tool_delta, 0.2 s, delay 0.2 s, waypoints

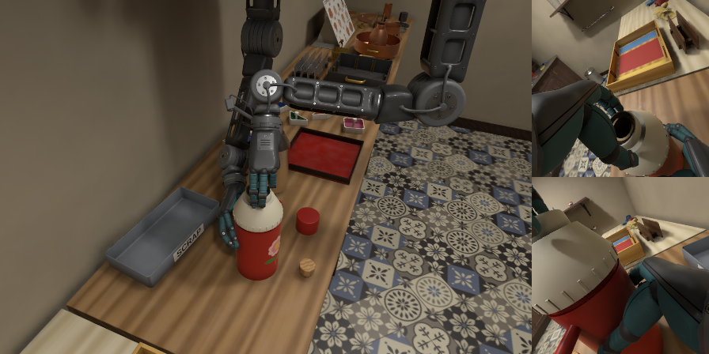R -19 693 635, 63 47 -62, -70 -1 -72, 96, tips 15 -13 122, 21 103 125, 4 101 126, -12 97 123. L -3 544 628, 0 100 0, -1 0 100, 71, tips 16 -5 125, 24 -90 126, 7 -91 125, -10 -40 62. Base. Camera 802, 2 63 78, 100 -3 0

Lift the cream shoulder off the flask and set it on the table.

R501500501500500499490t499546501i500469504m500477500r501494501 L498500502500500603499t499500500i500501499m500501501r500500504 B500500500
